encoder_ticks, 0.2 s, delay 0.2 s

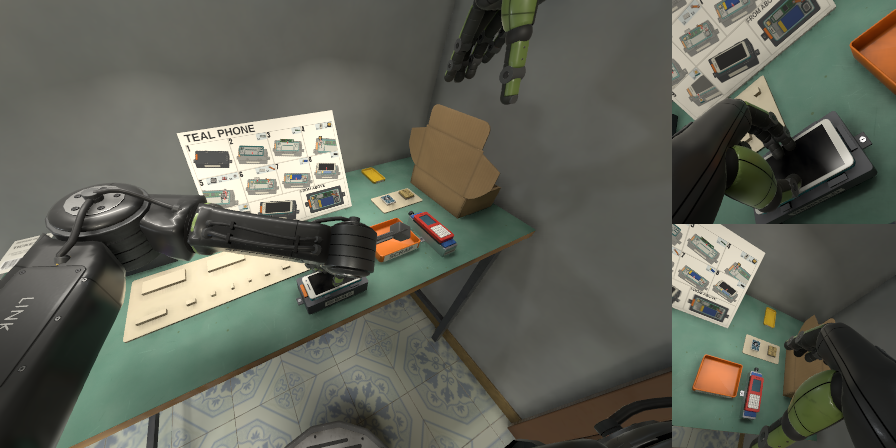R joints -13 134 53 95 -64 82 -142, 418 -256 420, 0 0 -100, 100 0 0, 96, tips 15 -12 123, 21 106 124, 4 106 125, -13 107 122, -28 104 102. L joints 94 3 -97 108 59 -100 119, 412 -59 56, 1 -2 -100, -96 -27 0, 24, tips 13 -27 124, 23 -67 125, 6 -66 125, -10 -40 64, -21 -39 58. Torso joints 363. Base. Head -10 42. Camera 100 -15 489, 73 -12 -67, -17 -99 0
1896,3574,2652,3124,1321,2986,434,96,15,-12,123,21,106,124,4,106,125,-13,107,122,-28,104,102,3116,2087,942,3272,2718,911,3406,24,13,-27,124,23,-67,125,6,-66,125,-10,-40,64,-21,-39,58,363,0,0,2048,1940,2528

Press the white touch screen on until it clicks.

1896,3575,2653,3123,1322,2987,434,96,15,-12,123,21,106,124,4,106,125,-13,107,122,-28,104,102,3115,2087,944,3276,2719,906,3407,14,16,-34,123,23,-63,124,6,-63,124,-10,-40,60,-20,-40,54,363,0,0,2048,1940,2528
